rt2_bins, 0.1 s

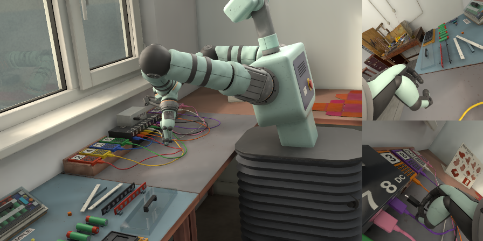R 563 -98 34, 14 -1 -99, -6 -100 0, 0, tips 15 33 90, 16 46 92, 5 37 59. L 378 303 102, 14 9 -99, 58 -82 0, 9, tips 14 -24 91, 14 -55 92, 5 -36 62. Base. Camera -233 1386 573, 43 -85 -30, -90 -42 -8

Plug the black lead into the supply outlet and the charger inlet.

0 128 128 128 128 128 128 255 128 128 128 128 128 128 128 128 128 128 128 128 128 128 128 226 128 128 128 128 128 128 128 128 128 128 128 128
